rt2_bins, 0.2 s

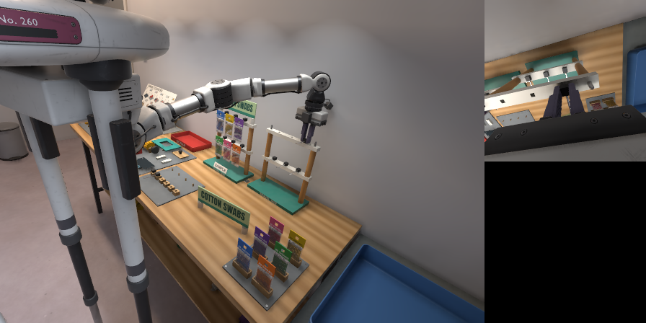R 751 -417 1084, 0 0 -100, -32 -95 0, 15. Base. Camera -168 -572 1404, 81 37 -45, 46 -88 10

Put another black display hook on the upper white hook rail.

0 128 128 128 128 128 128 186 128 128 128
